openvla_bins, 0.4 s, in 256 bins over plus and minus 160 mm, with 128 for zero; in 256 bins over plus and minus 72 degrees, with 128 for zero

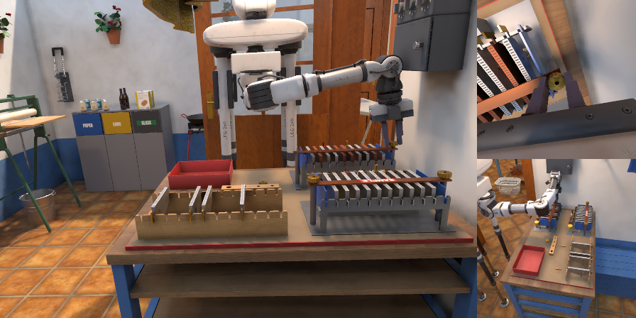R 473 -54 966, 21 94 27, 96 -15 -23, 26. Base. Camera 391, -5 -96 -29

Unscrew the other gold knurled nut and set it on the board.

128 127 128 109 42 104 0 128 128 128
